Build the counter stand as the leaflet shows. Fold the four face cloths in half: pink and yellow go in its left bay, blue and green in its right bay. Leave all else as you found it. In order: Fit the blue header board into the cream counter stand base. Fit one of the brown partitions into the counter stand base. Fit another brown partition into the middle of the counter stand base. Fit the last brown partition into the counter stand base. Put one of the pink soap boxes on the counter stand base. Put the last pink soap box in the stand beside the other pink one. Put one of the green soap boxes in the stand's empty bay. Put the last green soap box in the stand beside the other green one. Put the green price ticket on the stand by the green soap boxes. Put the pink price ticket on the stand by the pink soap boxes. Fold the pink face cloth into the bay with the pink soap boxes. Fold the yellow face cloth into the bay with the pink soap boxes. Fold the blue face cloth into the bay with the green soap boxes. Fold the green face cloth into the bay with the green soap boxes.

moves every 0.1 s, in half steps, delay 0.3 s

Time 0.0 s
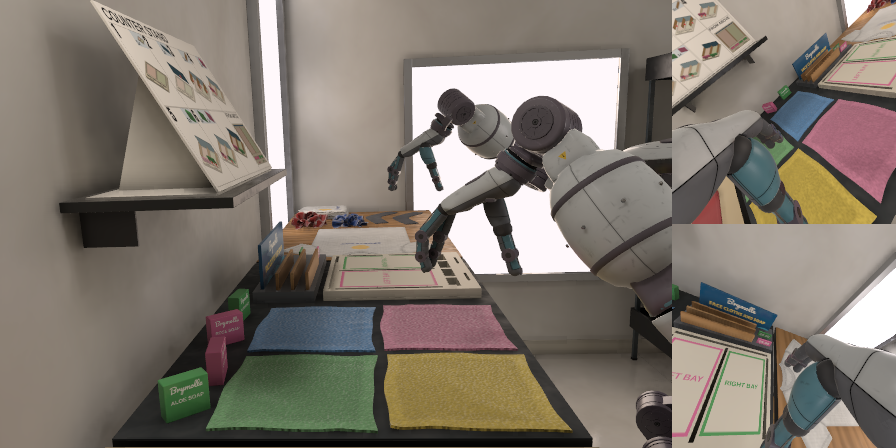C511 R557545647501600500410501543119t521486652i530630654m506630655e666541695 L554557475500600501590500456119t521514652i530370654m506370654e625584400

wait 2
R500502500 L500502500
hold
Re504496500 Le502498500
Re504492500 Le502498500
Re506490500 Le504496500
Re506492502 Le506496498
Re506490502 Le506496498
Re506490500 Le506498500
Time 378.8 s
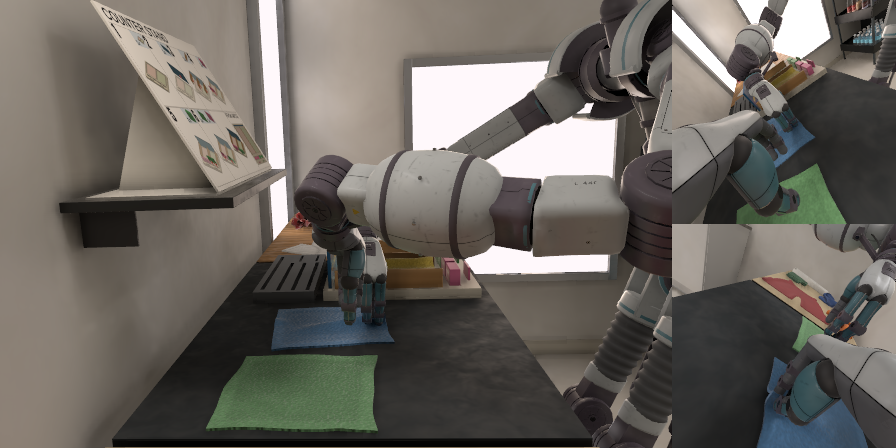C511 R519599526500600498493498400000t522541653i530561654m506560653e574534650 L503577484500600501492501400062t521483653i530401654m505401654e594527406

R538500498 L501506533
R538500498 L501508535
R536500498 L502508536
R533502499 L503508542
R532500497 L504508548e487508517
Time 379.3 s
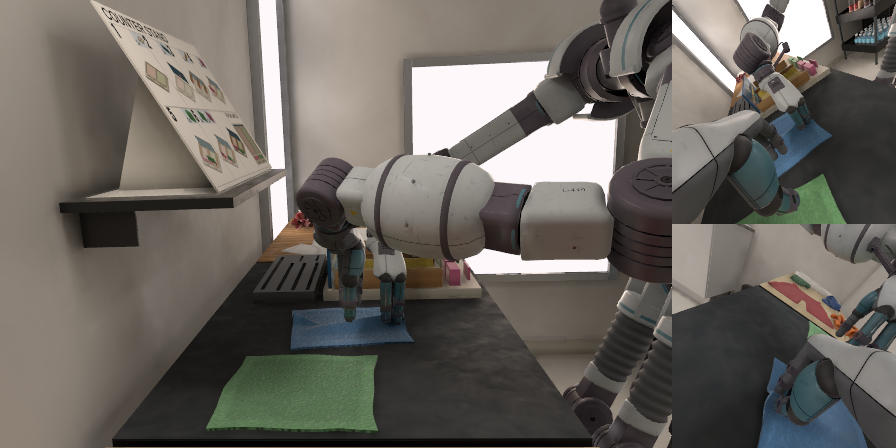C511 R529599526500600498493498400000t522541653i530561654m506560653e577535653 L504578492500600501492501400062t521483653i530401654m505401654e592529409

R530500498 L502508549
R530500498 L502508549
R529502500 L503508551500500502500
R530500498 L502506549
R528500498 L502506549
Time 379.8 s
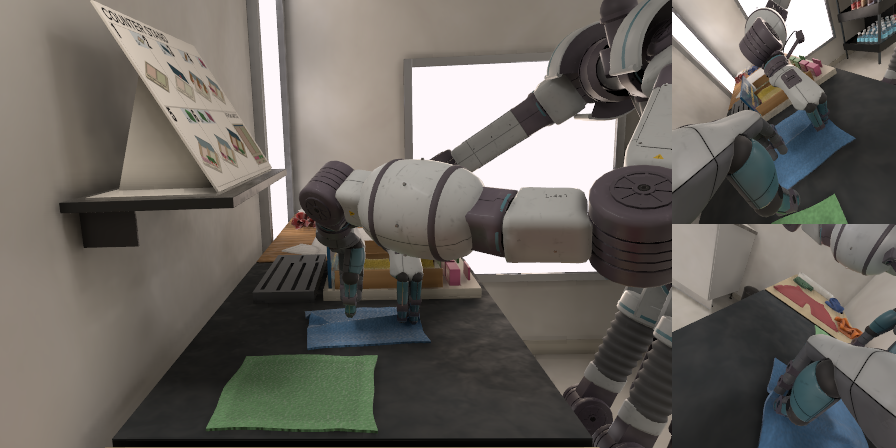C511 R537599525500600499493499400000t522541653i530561654m506560653e580537656 L504581503500600501492501400062t521483653i530401654m505401654e589532414

R528500498 L504508548
R529500500 L505508550
R528500498e506500507 L503506551
R528502498e503500505 L503506544
R522500497 L502506538
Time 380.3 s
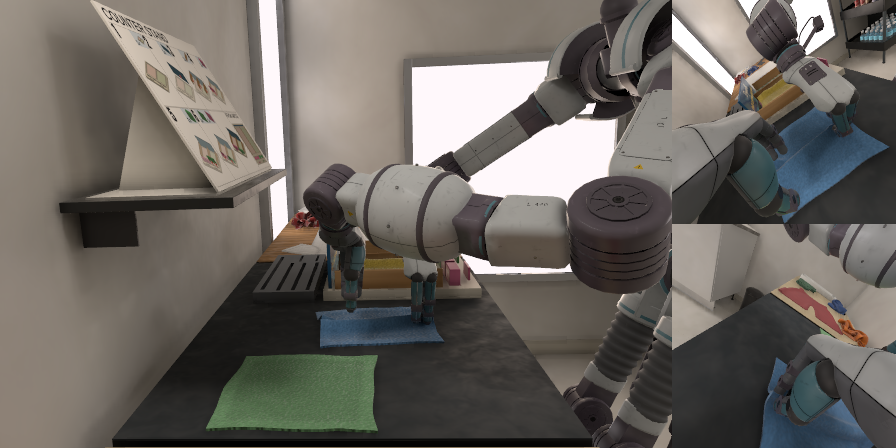C511 R544599525500600498493498400000t522541653i530561654m506560653e583538658 L505583516500600501492501400062t521483653i530401654m506401654e585536420

R518500498 L502506526
R510500500 L500502518
hold
hold
hold
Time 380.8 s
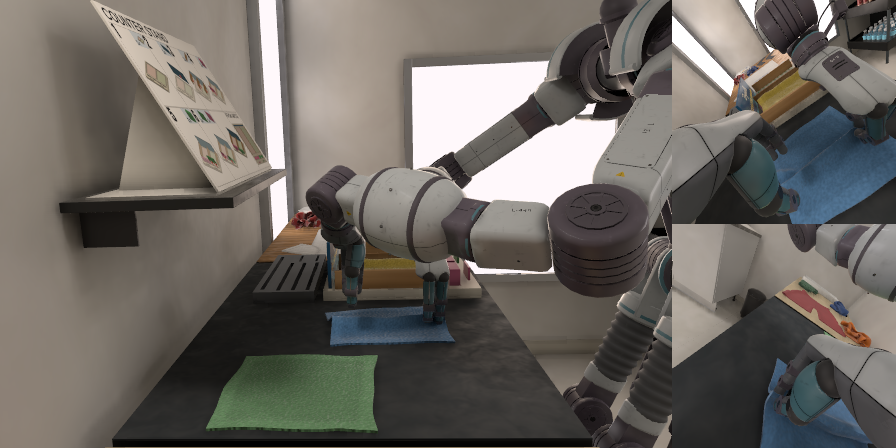C511 R550599524500600498493499400000t522541653i530561654m506560653e584539659 L505584525500600501492501400062t521483653i530401654m506401654e582538425

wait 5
L500510502t500497500i500501500m500501500
L499518504t500493500i500505500m500505500
L496530509t500491500i500508500m500508500
L494536510t500496500i500510500m500506500
L494542511t500497500i500505500m500505500
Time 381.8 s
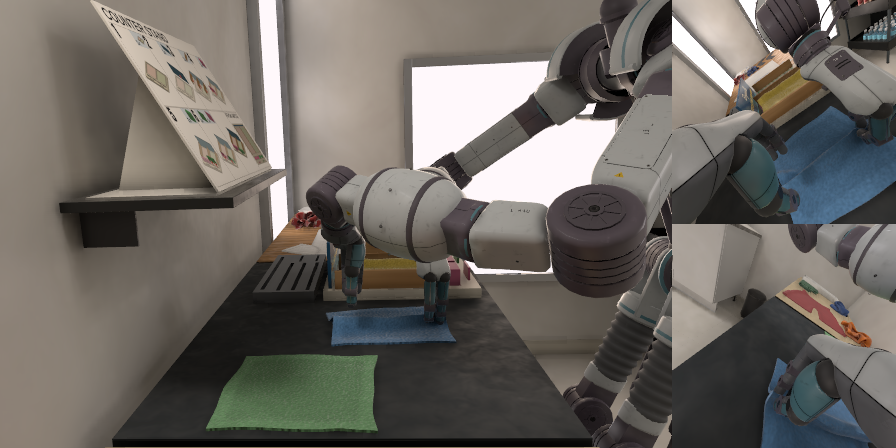C511 R550599524500600498493498400000t522541653i530561654m506560653e584539659 L505586525500600501492501400057t521480653i530403654m506403654e582539425

L494540511t500498500i500504500m500504500
L494534510t500497500
L497528505t500501500i500499500m501500500
L500522502t500497500i500503500m500502500e500502502
L500518500t500499500i500501500m500501500
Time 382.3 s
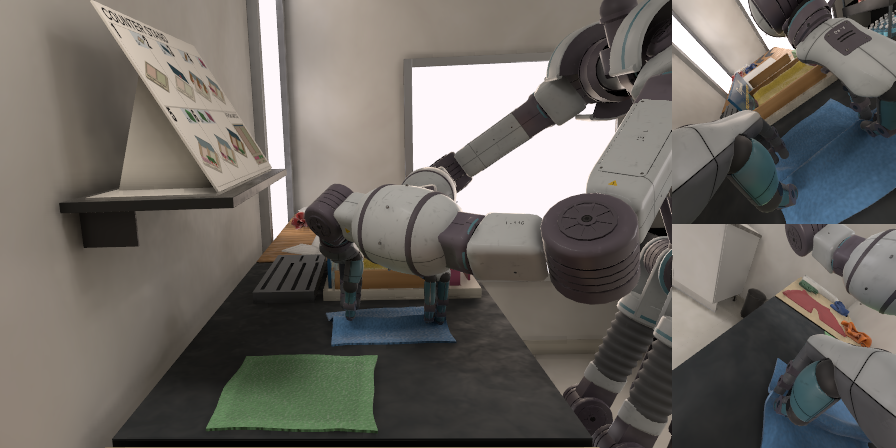C511 R550599525500600499493499400000t522541653i530561654m506560653e584539659 L504594527500600501492501400042t521474653i530412655m506411654e582543429

L500514500
L500512500t500499500i500499500
L500510500
L500508500
hold
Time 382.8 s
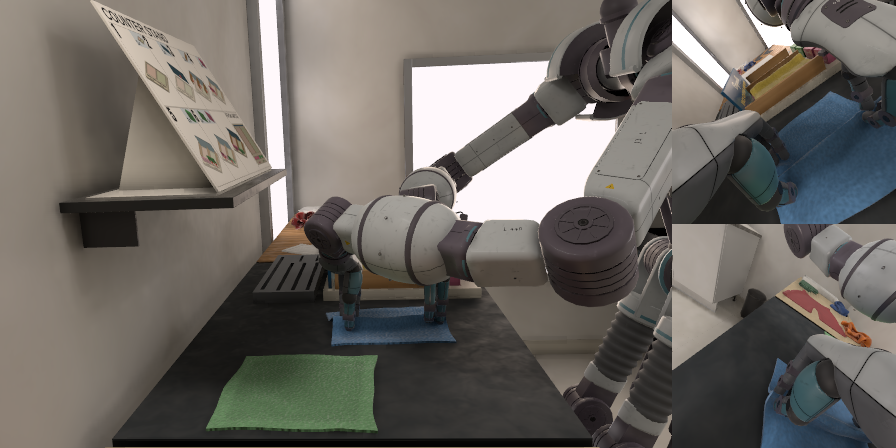C511 R550599524500600498493499400000t522541653i530561654m506560653e584539659 L504599528500600501492501400039t521473653i530413655m506413654e583543430

L500504500
L500504500
hold
hold
Lt500499500i500501500m500501500
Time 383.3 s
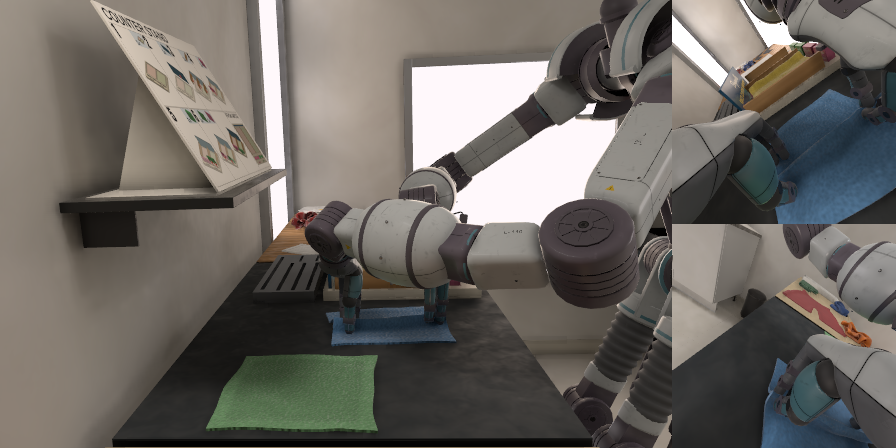C511 R550599525500600498493498400000t522541653i530561654m506560653e584539659 L504601528499600501492501400039t521472653i530413655m506413654e583544430

Lt500495500i500505500m500505500
hold
Lt500495500i500505500m500505500
Lt500495500i500506500m500505500
Lt500495500i500506500m500505500
Lt500495500i500507500m500505500
Lt500495500i500507500m500506500
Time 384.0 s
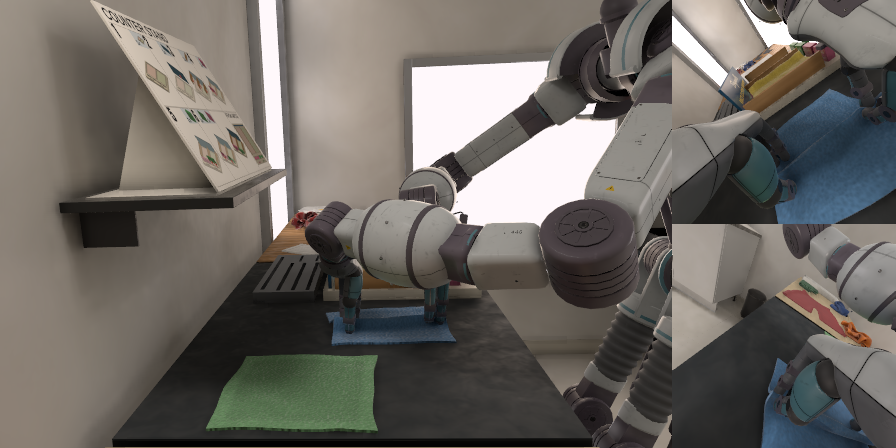C511 R550599525500600498493498400000t522541653i530561654m506560653e584539659 L504601528499600502492502400031t521469653i530417655m506417655e583544430

Lt500494500i500508500m500506500
Lt500494500i500509499m500506500
Lt500493499i500510498m500506499
Lt500493499i500510498m500506499
Lt500493499i500508499m500506499
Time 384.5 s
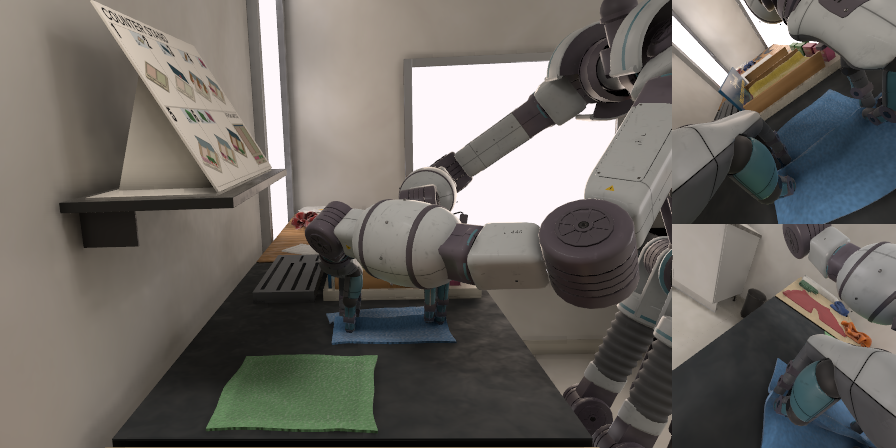C511 R550599525500600498493498400000t522541653i530561654m506560653e584539659 L504601528499600502492502400018t522463654i530424656m506425655e583544430

Lt500496500m500505500
Lt500499499i500501499m500505500
Lm500506500
Lm500507499
Lt500494499i500504499m500502498
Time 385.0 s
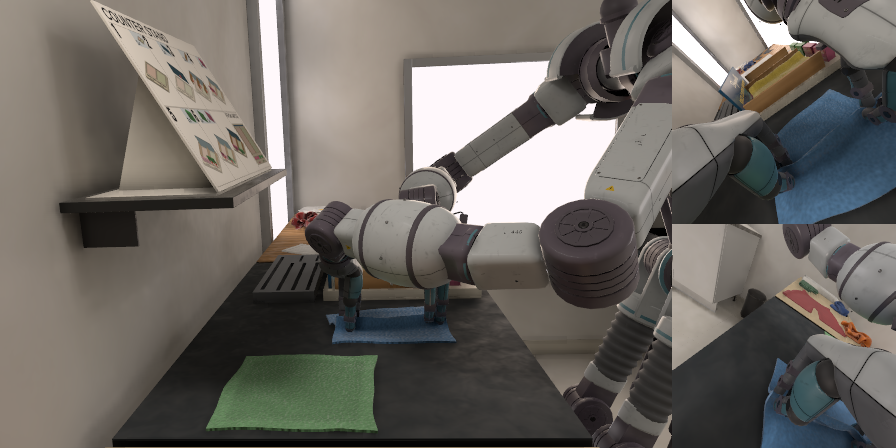C511 R550599525500600498493498400000t522541653i530561654m506560653e584539659 L504601528499600502492502400007t522460654i530432656m506432655e583544430

Lt500487497i499508498m501503497
L500504498t501481495i499512496m501505497
Lt501480494i499512495m501507497
Li500512495
Lt501480494
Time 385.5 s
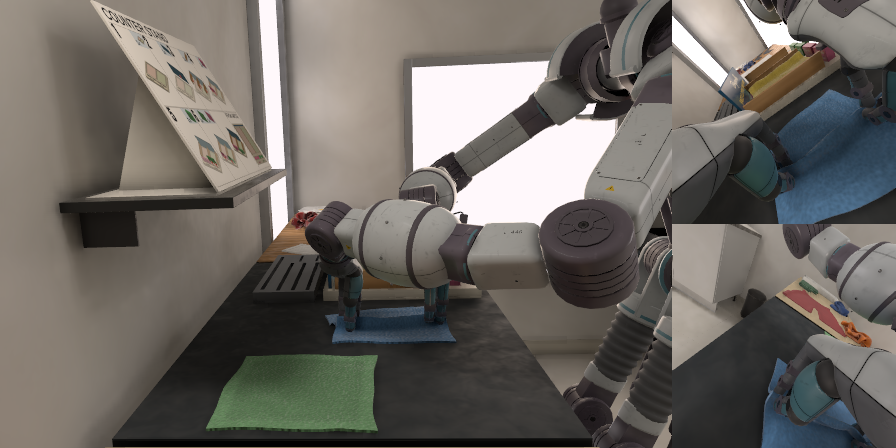C511 R550599525500600498493498400000t522541653i530561654m506560653e584539659 L504601528499600502492502400004t522458653i530433655m506434655e583544430

hold
Lm500507497
hold
Li499512496
hold
Lm501507497
Lt501480493i499513495
hold
R500498500 Lt501479493
R500496500 L500500500
R500492500 L502494500m500507497
R500488500 L502488498
R500486500 L500484498
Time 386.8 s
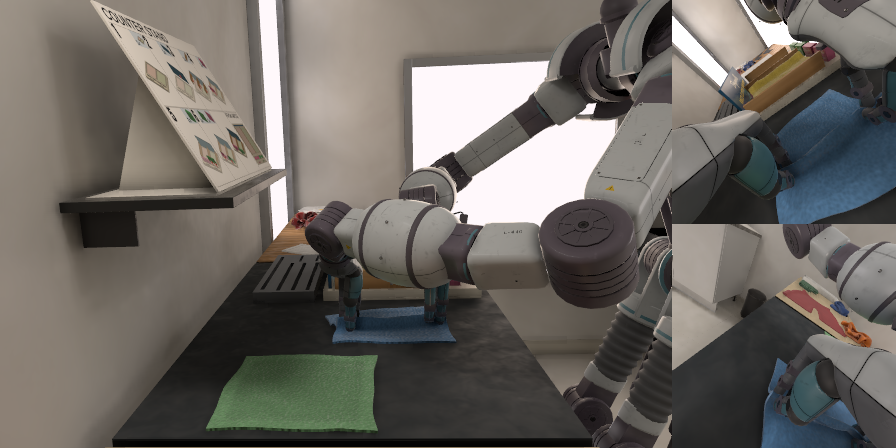C511 R550599525500600498493498400000t522541653i530561654m506560653e584538659 L504601528499600501492501400002t522457654i530435655m506436655e583544430

R502484502 L500480500
R502482502 L502478500
R500476502 L502474500
R500472500 L500472498
R500466500 L500468498
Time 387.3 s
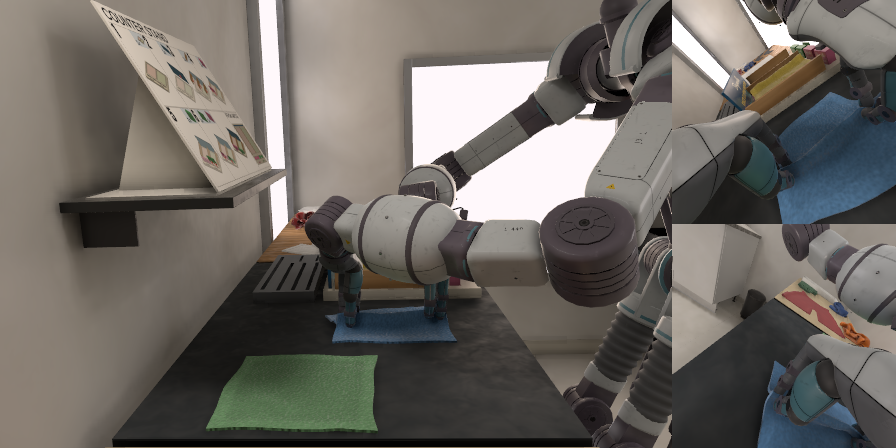C511 R550595525500600498493498400000t522541653i530561654m506560653e583537660 L504596528499600502492501400001t522457654i530435655m506437654e583543429

R500464500 L502464498
R500464500 L502464500
R502464500 L502464500
R502464500 L502464500
R502464500 L500462500
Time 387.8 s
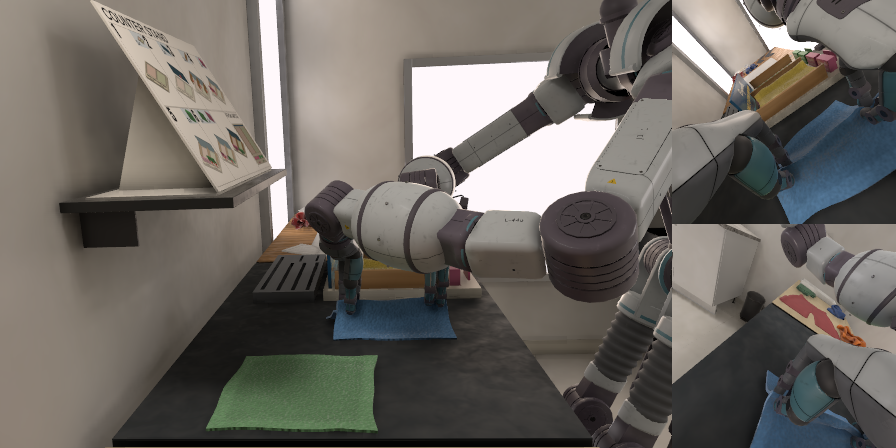C511 R550588525500600498493498400000t522541653i530561654m506560653e581534660 L504589527499600501492501400001t522457654i530435655m506437654e582540427

R502464500 L500464500
R500464500 L500464500
R500462502 L502462500
R501462504 L502462502
R502460508e490476508 L501462506
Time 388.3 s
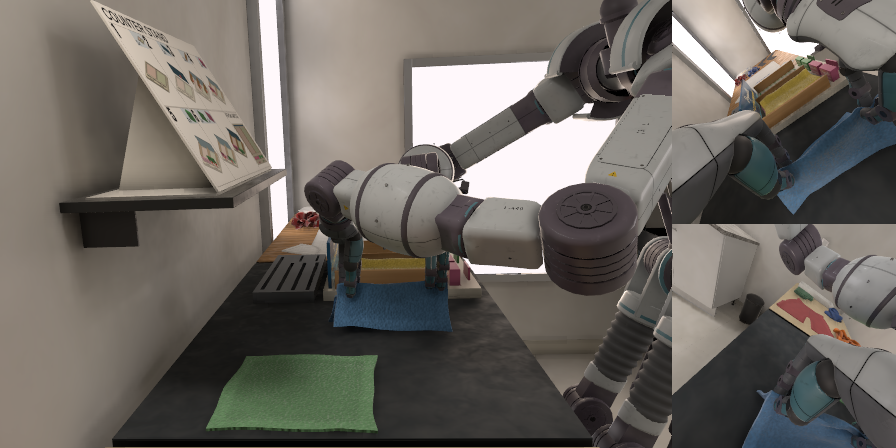C511 R550579525500600498493498400000t522541653i530561654m506560653e579531661 L505580527499600501492501400001t522457654i530435655m506437654e580537426

R502462510e492474510 L502460510e485482499
R501460512 L501460512
R501460516 L501458514
R502460518 L502462518
R502460520 L503458522
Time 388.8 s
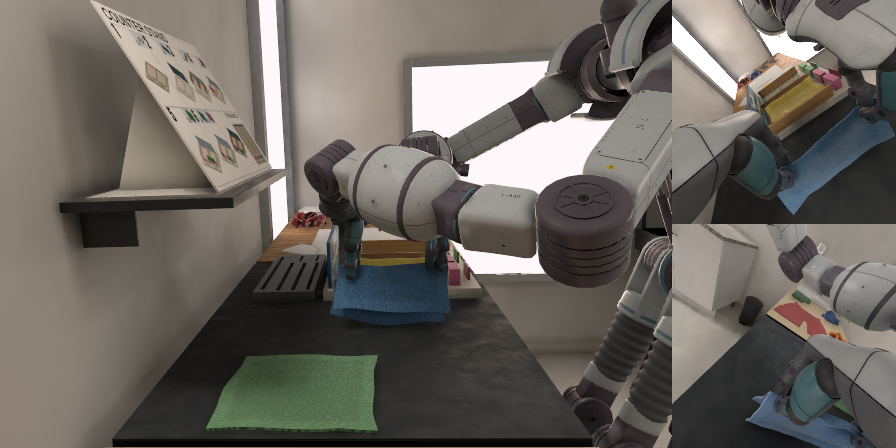C511 R551569526500600498493498400000t522541653i530561654m506560653e577525663 L505570529499600501492501400001t522457654i530435655m506437654e577533426

R500458520 L501460522
R502462520 L501462522
R502464518 L500464518
R501474516 L501472516
R500482510 L500482510
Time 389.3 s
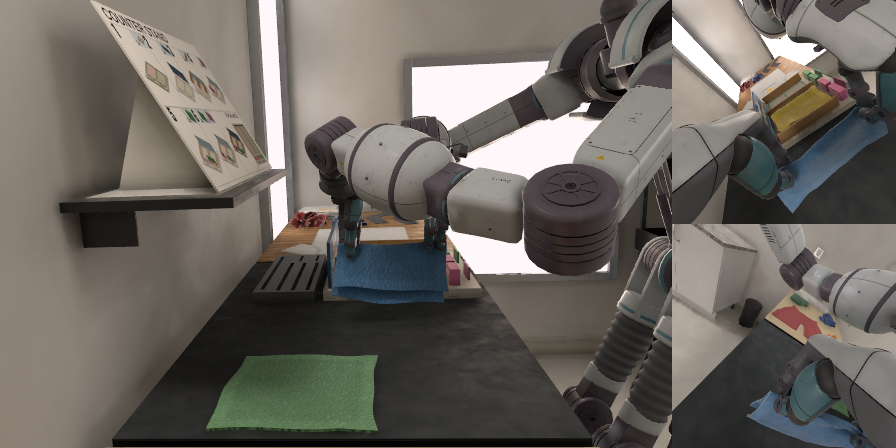C511 R551559531500600498493498400000t522541653i530561654m506560653e577520667 L505560533500600501492501400001t522457654i530435655m506437654e573531429

R501490506 L501490506
hold
R500498500 L500498500
hold
hold
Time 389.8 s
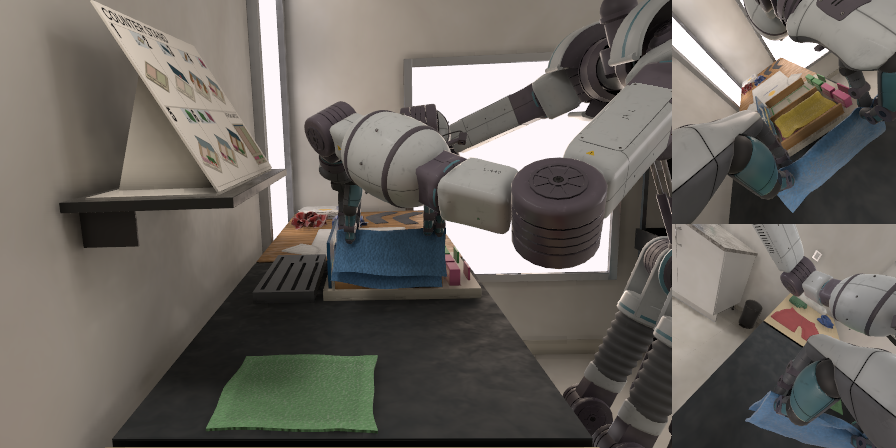C511 R551553534500600498493498400000t522541653i530561654m506560653e578518669 L506554536500600501492501400001t522457654i530435655m506437654e571529430

hold
hold
hold
hold
hold
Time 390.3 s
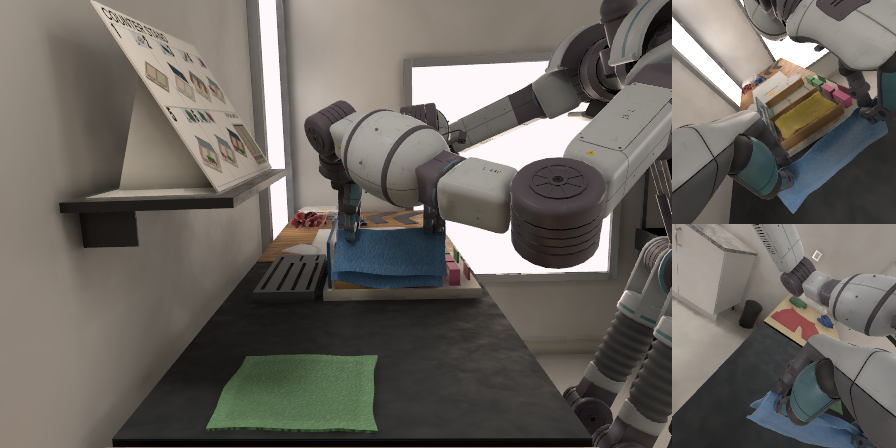C511 R551553534500600499493499400000t522541653i530561654m506560653e578518669 L506554536500600501492501400001t522457654i530435655m506437654e571529430

hold
hold
hold
hold
hold
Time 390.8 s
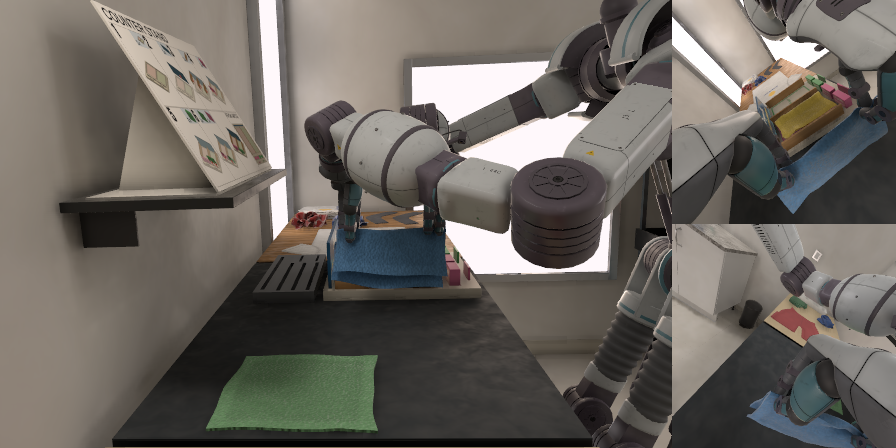C511 R551553534500600499493499400000t522541653i530561654m506560653e578518669 L506554536500600501492501400001t522457654i530435655m506437654e571529430

hold
R500498510 L500498510
R503496524 L503496522
R504494540 L504494540
R507494550 L507492550
